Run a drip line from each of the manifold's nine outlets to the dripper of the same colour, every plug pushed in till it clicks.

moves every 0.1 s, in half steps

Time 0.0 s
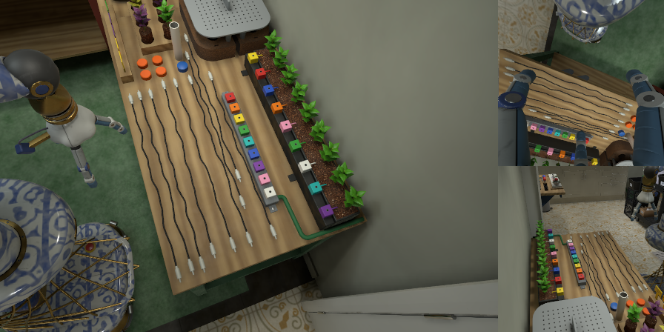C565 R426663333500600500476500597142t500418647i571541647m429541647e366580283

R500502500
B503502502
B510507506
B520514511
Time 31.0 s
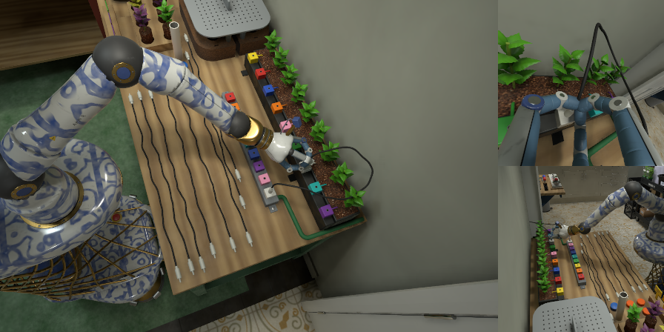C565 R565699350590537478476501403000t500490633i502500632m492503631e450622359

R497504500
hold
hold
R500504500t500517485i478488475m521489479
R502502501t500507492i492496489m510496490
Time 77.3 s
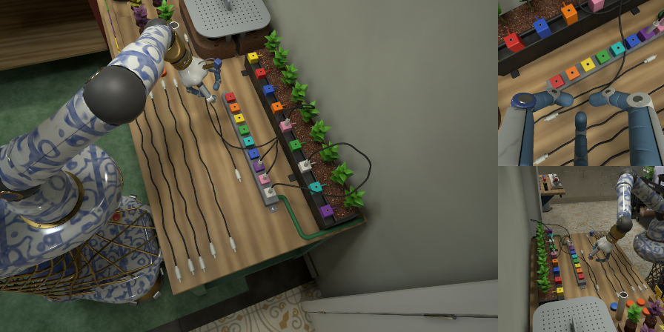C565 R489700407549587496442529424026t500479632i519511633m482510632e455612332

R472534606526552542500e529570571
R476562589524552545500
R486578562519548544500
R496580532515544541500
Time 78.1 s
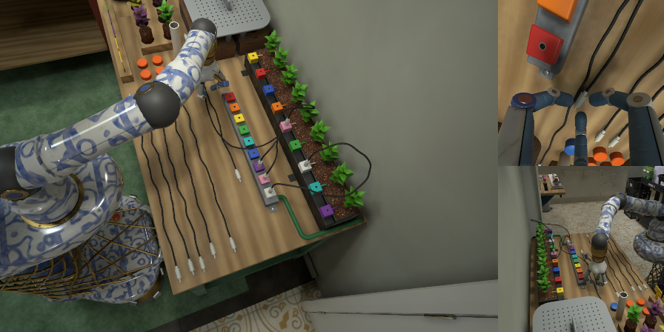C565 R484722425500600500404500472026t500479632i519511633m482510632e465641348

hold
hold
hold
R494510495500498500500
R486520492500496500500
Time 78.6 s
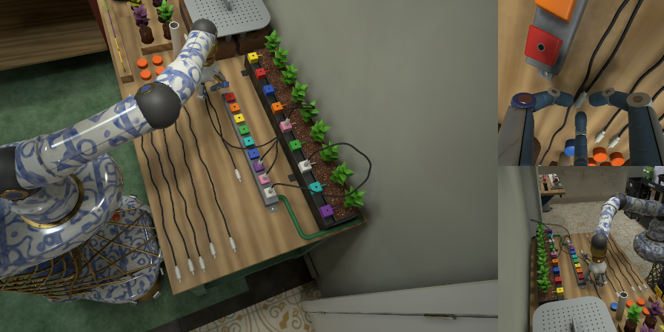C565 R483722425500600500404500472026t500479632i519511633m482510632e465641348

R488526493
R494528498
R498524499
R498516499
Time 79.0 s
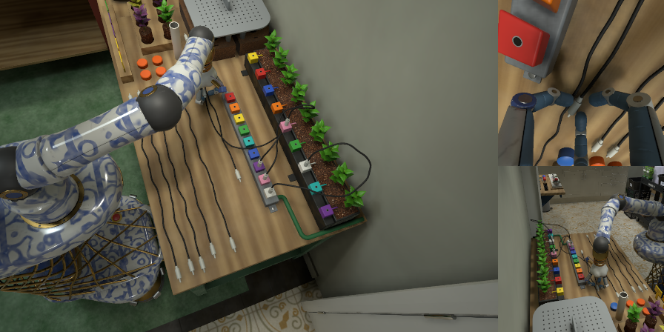C565 R481727424500600500404500471026t500479632i519511633m482510632e466643347

R490508497
R484506495
R480506493
R476508492
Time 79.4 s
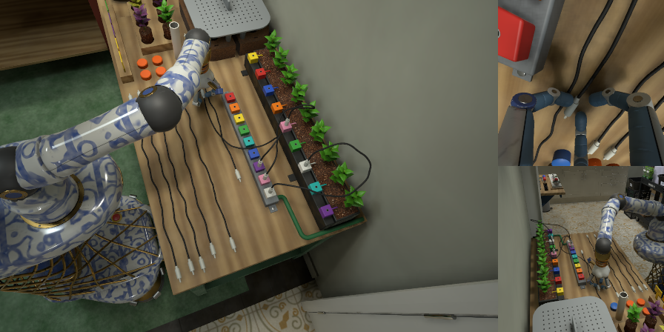C565 R478729423500600500404500471026t500479632i519511633m482510632e466642347

R472510491
R471510489
R486510489
R500508493
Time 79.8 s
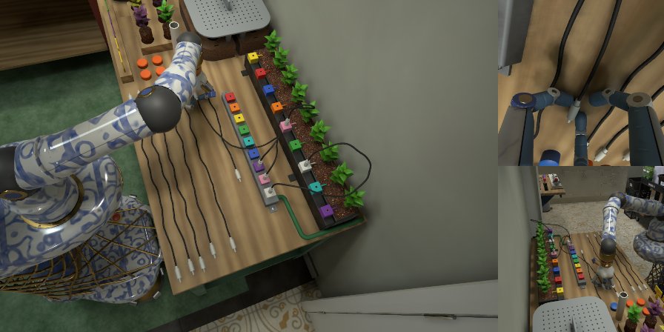C565 R473731421500600500404500471026t500479632i518511632m482510632e466640345

R505506496
hold
R504506498500500500500
Rt500499501m500501501e502504497
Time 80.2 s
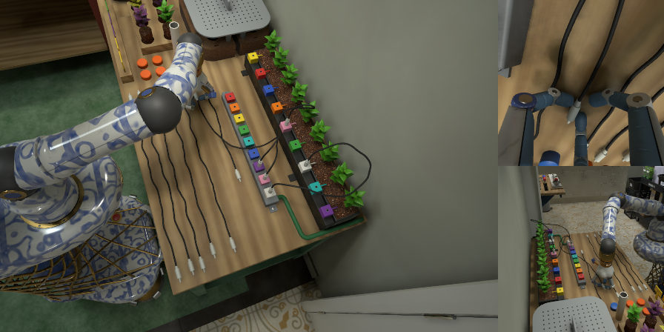C565 R474731420500600500404500470025t500480632i518511632m482510632e466640345

hold
Rm499501501
hold
R501506498500496500500i501500501
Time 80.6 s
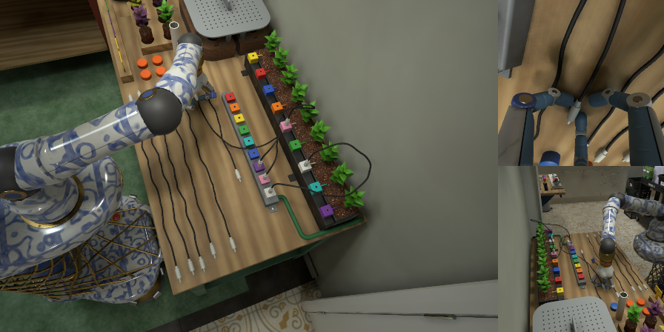C565 R474731420500600500404500470025t500480632i518511632m482511632e466641344

R505504494500484500500
R507502490500476500500t500498502m499501502
R506506492500484500500
R502508497m500500501
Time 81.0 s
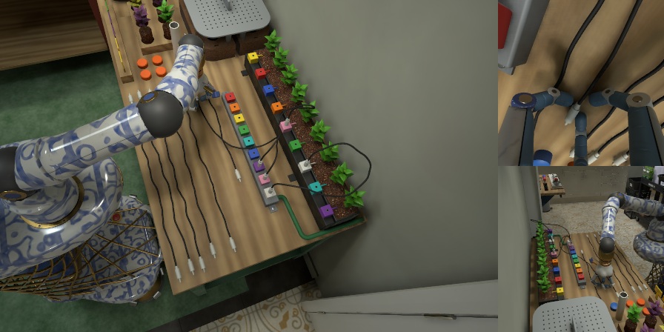C565 R475730419500600500409500459027t500479633i518511633m481511633e467641343

R501510498t500499501
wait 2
Rt500503500i497498500m503499500
Rt500505500i496497500m505498500
Ri496498500
Rt500504500i496498500m504498500
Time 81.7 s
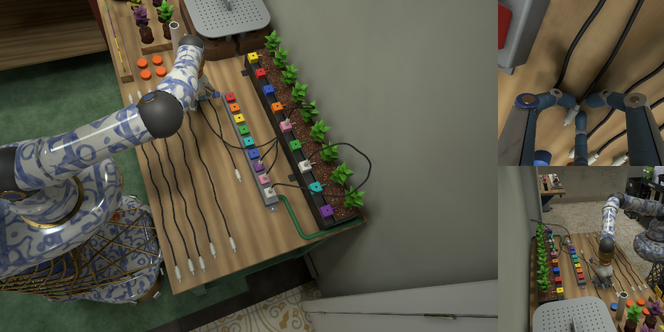C565 R475731419500600500409501459019t500483632i515508632m485509632e467641343

Rt500503500i496498500m504498500
Rt500503501m504498501
Rt500498501i496498501m499500501
hold
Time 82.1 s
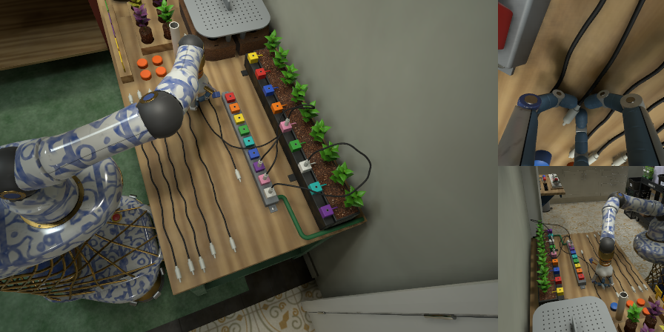C565 R475731419500600500409501459013t500485632i512507632m488508632e467641343

Ri496498500
Ri496498500
Ri496498500
Ri496498501
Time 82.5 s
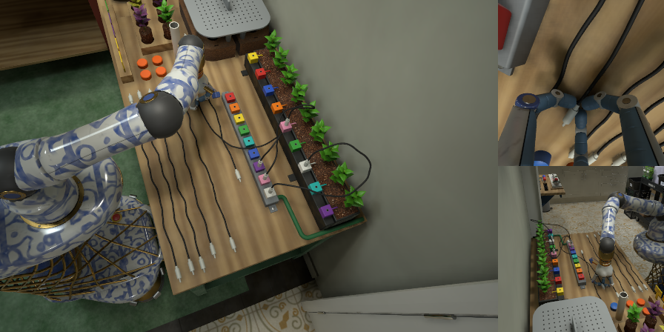C565 R475731419500600500409500459012t500484632i508505632m487508632e467641343

Ri496497501
hold
Ri496497500
Ri496497500
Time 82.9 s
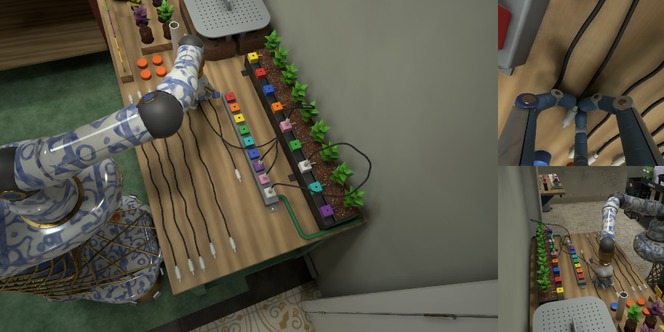C565 R475731419500600500409500459009t500483632i504503632m486508632e467641343

Ri496497500
Rt500505498i495497496m506497497
Rt500513492i486492486m516491488
Rt500520486i479487475m523487478
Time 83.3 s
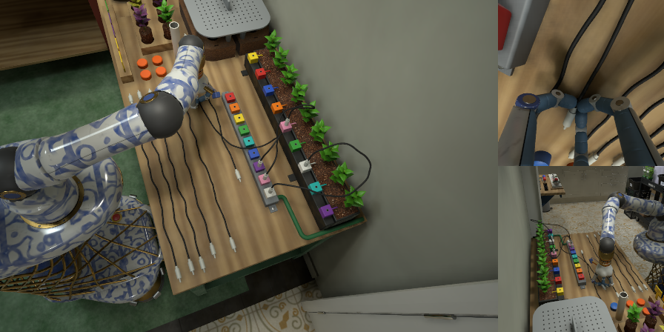C565 R475731419501600500409501459003t500485631i502502631m490506630e467641343

R499504502t500520486i478486474m521487479
R499496502
R500484500i477486475m520488480
R500464500t500515490i480488480m517490484
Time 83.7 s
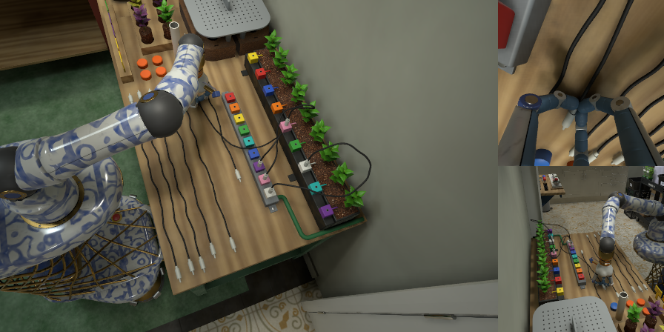C565 R475729419500600500409500459000t500487631i502502631m492505630e467640342

R500444500498498499500t500512493i484490486m513492489
R500424500497494490500t500510495i486491489m510493492
R500408500494490481500t500512492i484490485m513492488e473436500
R497394500490486473500t500515490i481488481m516490485e462430507
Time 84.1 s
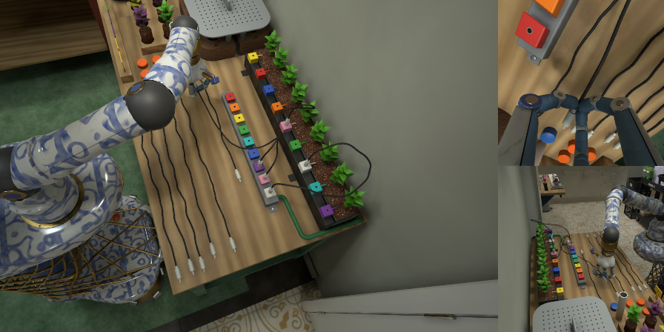C565 R475713419508600498411506455001t500487632i502502632m492506631e463630342

R502386501487484470500t500517488i479487478m518489482e456428512
R513382500484484471500t500518486i477486474m520487479e453434513
R530386497485484474500t500520484i475484471m522486476
R551396495485484474500
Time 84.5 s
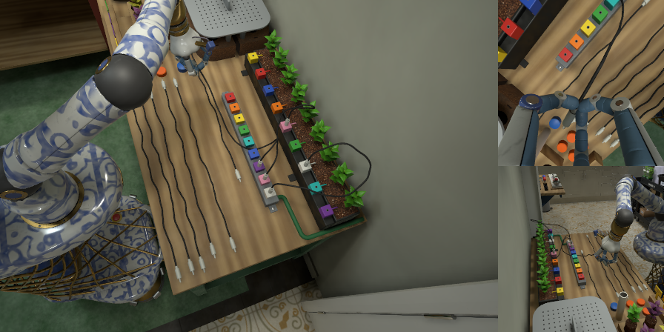C565 R479687418529595491420520443000t500488632i502502632m492505631e454616343

R569406491482484474500
R583416489482484477500
R592424491481486479500
R596428489480486480500
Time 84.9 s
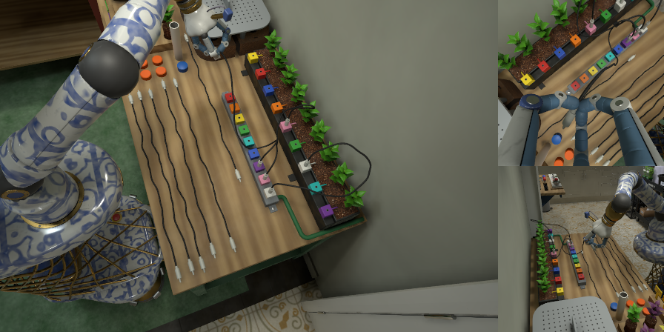C565 R496667416546587484431524432000t500488632i502502632m492505631e450613347

R597430487481486481500
R598436475483486483500
R597446460482486484500
R594464437482486484500
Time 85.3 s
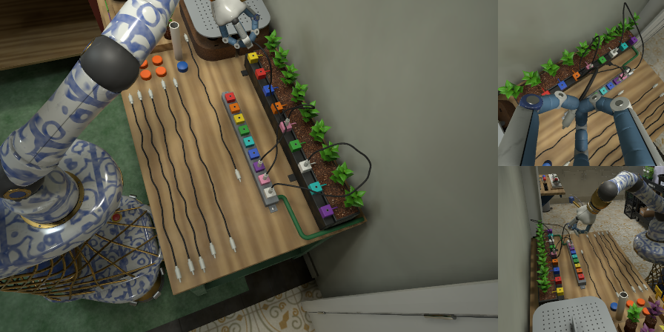C565 R518652411558578478441522422000t500488632i502502632m492505631e449614350

R586482417484488485500
R578496401482488487500t500518486i477485474m520488479e518482429
R569508397483486490500t500515490i480487481m517490485
R564514396484486491500t500511493i484490487m512492490
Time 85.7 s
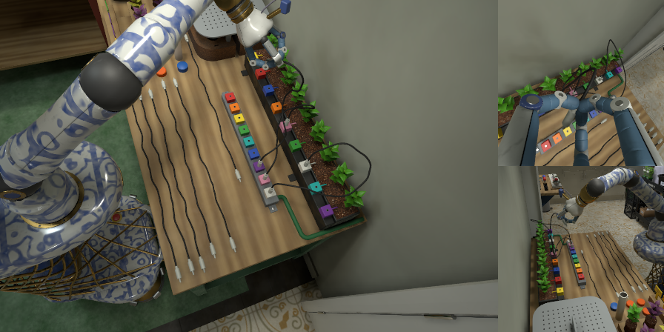C565 R533650394566570475450517415000t500488632i502502632m492505631e453611336

R563514395486488492500t500510494i486491488m510493491
R563512395488488493500m511493491
R564514393486488495500i486490487
R564512393488488493500
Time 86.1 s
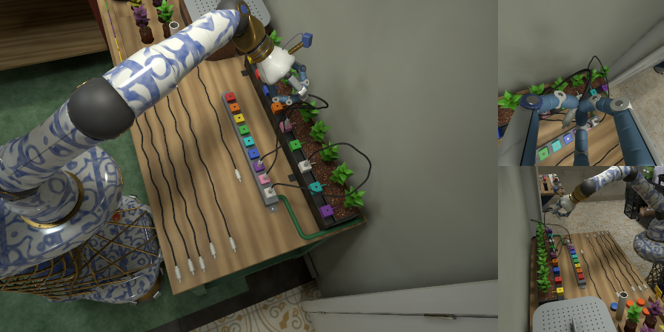C565 R550652368573563474460509409001t500487633i502503633m492506632e453608321

R563512395489488494500e500502436
R561512394489488494500e502508437
R564514393489486494500t500512492i485490486m513492489
R563512395492486494500
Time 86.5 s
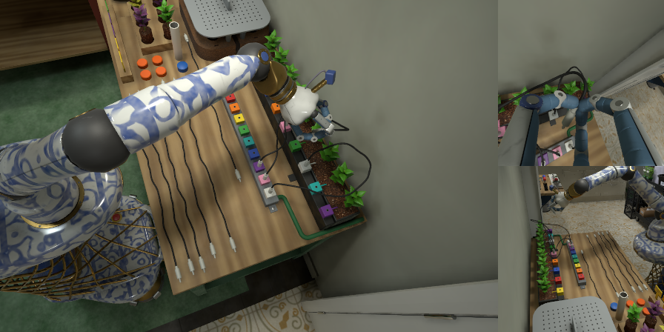C565 R564654345578558476469502405001t500487633i502503633m492506632e454609307

R563514395492486494500t500514490i482488482m515491486
R562524396493486492500t500516488i480487479m517489483
R559538404496486492500t500518487i478486476m519488481
R551568421496484492500t500519485i476485473m521487478e515542449
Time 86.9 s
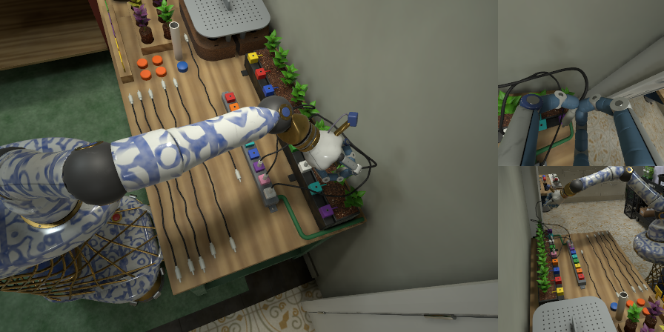C565 R578659323583553482479499402001t500488633i502502633m492505632e455615296

R539596444494484491500t500521483i474484469m523486475e521550455
R524616471496484489500e521554461
R512620491498484489500e522558464
R506602502500482487500e516560462
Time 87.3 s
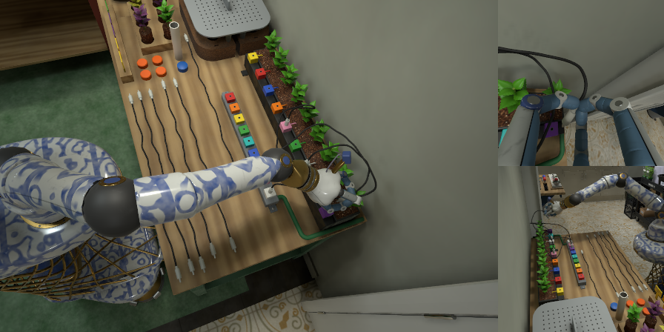C565 R584681315588546490491496400000t500489633i502502633m492505632e460627287

R503580502498482486500t500519485i476485473m522487478
R500554500500486487500t500520484i475484471m522486476
R500534500501490488500t500519485i476485473m522487478
R500518503500494493500t500517486i478486476m520488480
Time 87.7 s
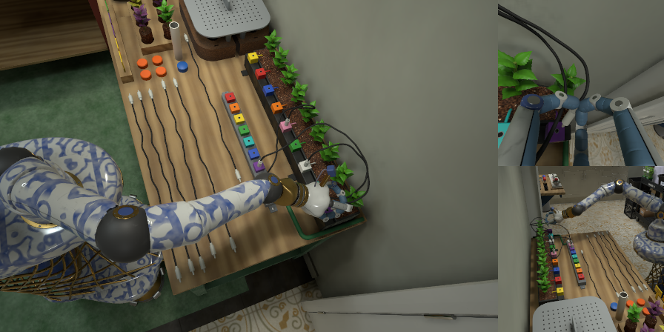C565 R585694315592538499501496400000t500489633i502503633m492505632e462639279

Rt500514490i482488482m516490485
R500502500t500510493i486490487m511493490
hold
hold
